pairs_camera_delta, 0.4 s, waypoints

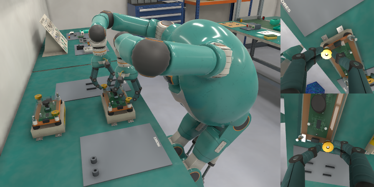R -169 -44 1071, 5 89 46, -84 28 -47, 30, tips 0 -24 146, 12 23 146, -12 23 147. L -49 18 939, 5 87 49, -96 -10 27, 21, tips 0 19 146, 12 -18 146, -12 -20 147. Base. Camera 1347, -5 -88 -46

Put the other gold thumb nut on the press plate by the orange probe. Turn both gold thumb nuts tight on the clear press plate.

R: position x=-2 y=-1 z=+1 rotation rx=-2.3 ry=-45.7 rz=-23.4 grip=-1 thumb thumb_x=+0 thumb_y=+1 thumb_z=+0 index index_x=+0 index_y=+0 index_z=+0 middle middle_x=+0 middle_y=-1 middle_z=+0 | L: position x=+0 y=+0 z=+0 rotation rx=+3.1 ry=+45.0 rz=+24.2 grip=-14 thumb thumb_x=+0 thumb_y=-10 thumb_z=-4 index index_x=+0 index_y=+4 index_z=-1 middle middle_x=+0 middle_y=+9 middle_z=-3 | base forward=+0 left=+0 turn_left=+0.0
